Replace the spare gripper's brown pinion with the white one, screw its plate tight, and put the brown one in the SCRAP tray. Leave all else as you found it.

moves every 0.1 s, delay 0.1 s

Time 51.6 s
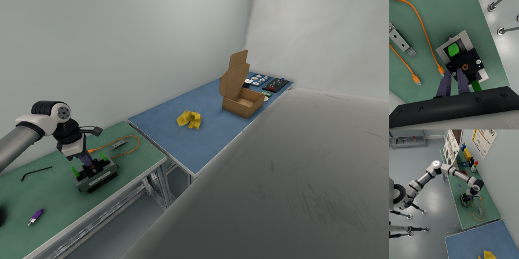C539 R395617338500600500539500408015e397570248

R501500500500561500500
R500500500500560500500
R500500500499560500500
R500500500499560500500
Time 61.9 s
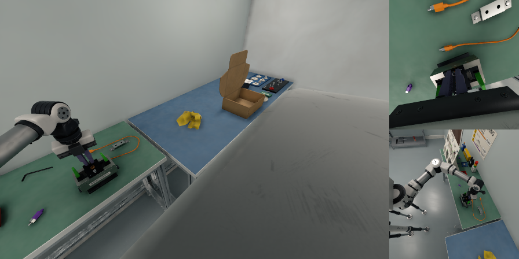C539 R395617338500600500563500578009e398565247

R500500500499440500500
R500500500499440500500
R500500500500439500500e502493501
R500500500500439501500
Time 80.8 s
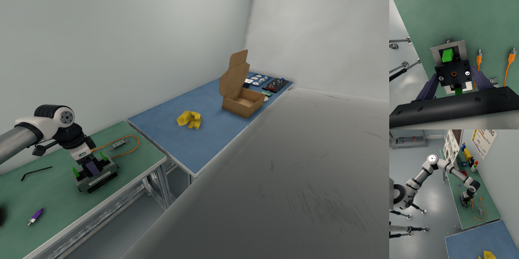C539 R401618333500600500426500567074e399558242

R500491500
R500482500
R502470501
R505466504
R514471512500502500500
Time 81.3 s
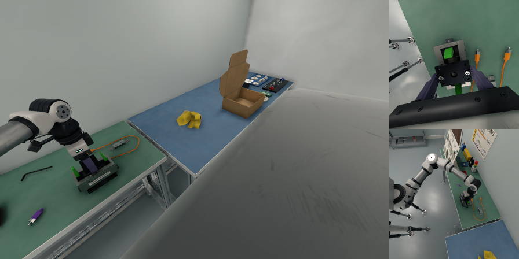C539 R401611333500600500426500567074e400555242

R524482520500503500500
R535492529500505500500
R541497534500506500500
R544500537500507500500
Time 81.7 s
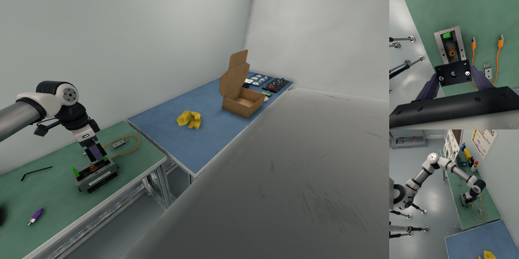C539 R412603342500600500430500571074e403550254

R545500537500506500500
R545501537500506500500e513503544
R543504536500506500500
R538514531501506500500
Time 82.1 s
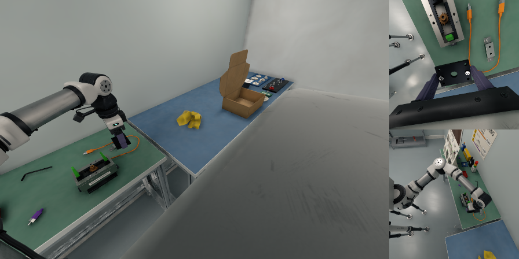C539 R427603355500600499435500576074e407549267

R530525525501505500500
R519540515
R510549508
R503552503
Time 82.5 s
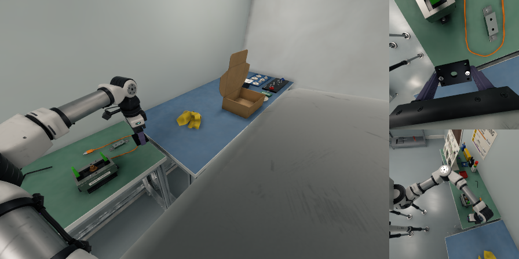C539 R440612366500600500440500580074e411554280

R501546501
R500533500
R500522499
R500514500
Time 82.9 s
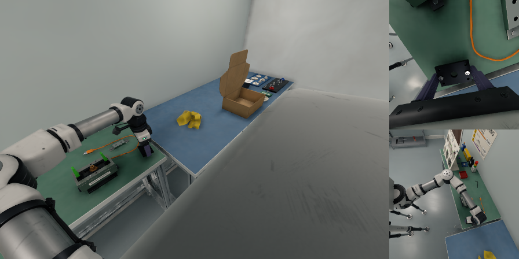C539 R441632367500600500440500580074e409563282

R500511499
R500506500
hold
hold
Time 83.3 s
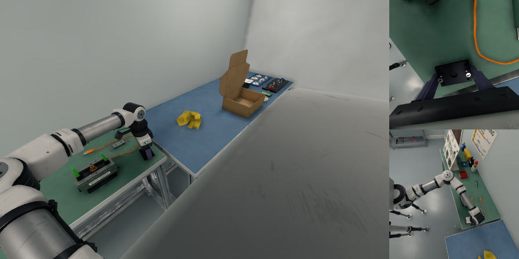C539 R441635366500600500440500580074e409565282

R500500500500500500514
hold
hold
hold
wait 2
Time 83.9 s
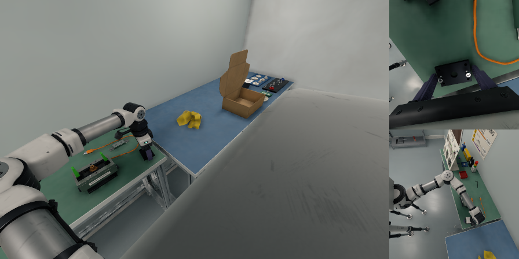C539 R441635366500600500440500580088e409565282

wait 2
R500491500
R500482500
R500474500500503500500
R500472500501506501460
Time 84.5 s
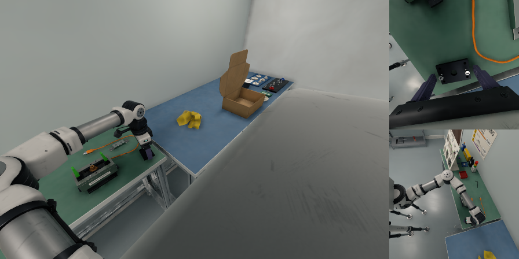C539 R441631366500600500440500580088e409562282

R500467500502511502460
R500463500503516503460
R499462499503519504500e500485491
R496464498503519505460
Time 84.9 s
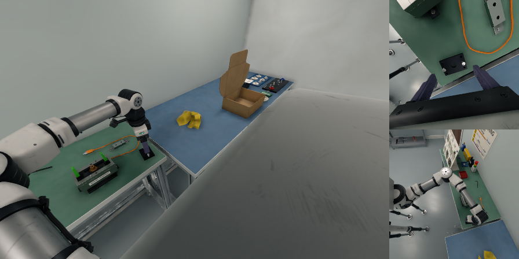C539 R441617366497600503455496589075e410555279

R492469494503519505460
R488475490503519505471
R482483485503519505500
R477488483502518506500
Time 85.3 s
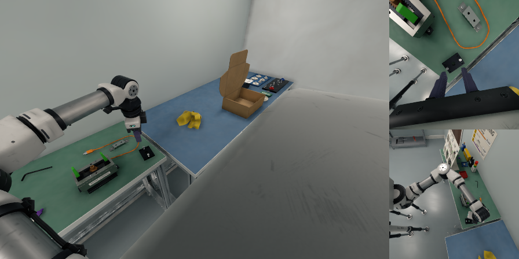C539 R437605363491599509481489598025e408551272

R473494479502518506500
R471498476501519506500
R469500474501519506500
R468500475501519506500
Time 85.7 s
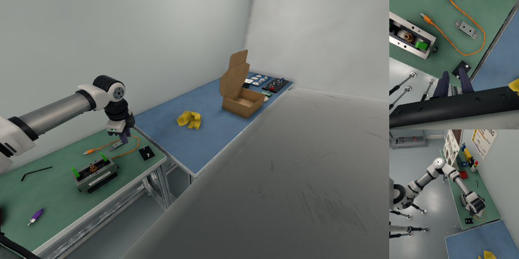C539 R428603356487598514504486599025e405550262

R468500475501518507500
R468501475501518507500
R469500475501518508500
R469500475500518508500
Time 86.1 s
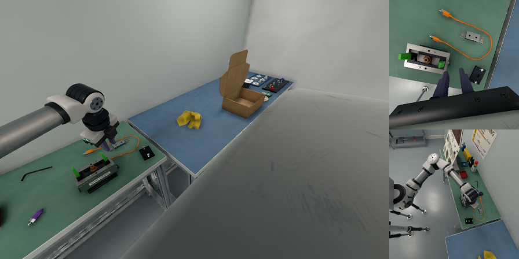C539 R415603346482596520531486594025e402552247

R470502476500518508500e497509465
R473505479500517507500e497513468
R480511485500517508500
R489518491499516508500
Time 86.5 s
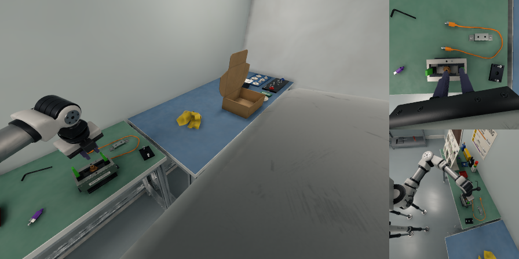C539 R402604335477594526557491582025e400557230

R496524496499515508500
R499525499499514507500
R500521500500509505500
R500515500500504502500
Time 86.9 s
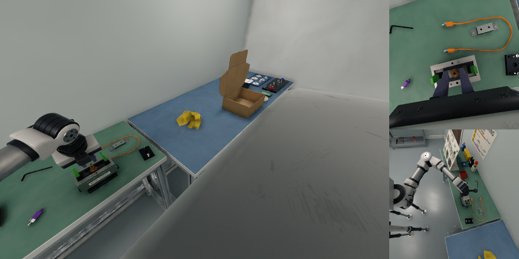C539 R400612334473592529572499570025e400560227

R501512500
R500511500
R500507500
hold
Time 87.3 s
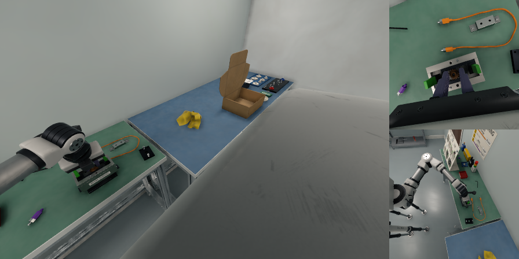C539 R400618334473591530574500567025e399563227

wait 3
R499500500
R499500499500500500476
R499500499
hold
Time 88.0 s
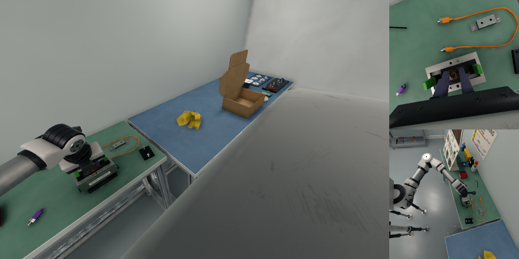C539 R400619334473591530574500567025e399563227

hold
hold
hold
hold
